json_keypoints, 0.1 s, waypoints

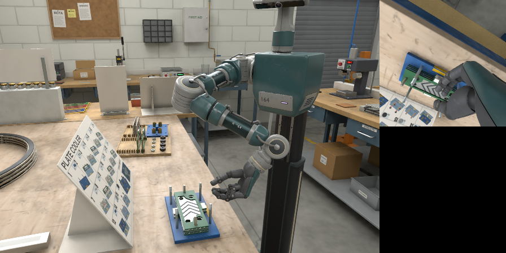R 434 18 99, 72 -67 -18, -11 14 -98, 12, tips 15 33 125, 23 60 126, 6 60 125, -10 42 59, -22 41 53. Base. Camera 1009 478 545, -67 -67 -32, -71 71 0
{"arm": {"points": [348.0, 97.9, 120.2, 436.3, 15.3, 114.5, 432.6, 19.9, 82.8], "thumb": [14.8, 33.0, 124.7], "index": [23.4, 60.5, 126.1], "middle": [6.3, 59.9, 125.4], "ring": [-10.1, 41.5, 58.7], "little": [-22.2, 41.0, 52.6]}, "base": [0.0, 0.0, 0.000]}

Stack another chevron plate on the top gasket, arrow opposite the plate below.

{"arm": {"points": [383.1, 26.7, 187.5, 450.6, -73.7, 181.9, 453.5, -64.6, 150.4], "thumb": [14.9, 32.3, 124.7], "index": [23.5, 60.9, 125.1], "middle": [6.3, 60.5, 125.5], "ring": [-10.0, 40.3, 65.2], "little": [-21.6, 40.0, 57.6]}}
